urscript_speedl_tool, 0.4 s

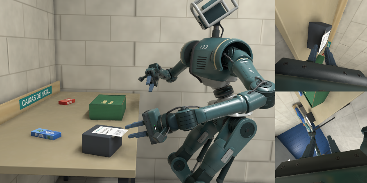R 72 226 1402, -18 42 -89, 32 88 35, 41. L -18 302 857, -86 34 37, -33 -94 11, 24. Base. Camera 388, 0 18 98, 100 -2 0

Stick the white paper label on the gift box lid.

speedl(in_tool([0.000, 0.000, 0.000, 0.00, 0.00, 0.00]), a=5) # right
rq_move(161) # right
speedl(in_tool([0.003, 0.021, 0.055, 0.00, 0.00, 0.00]), a=5) # left
rq_move(200) # left
set_base([0.000, 0.000, 0.000])
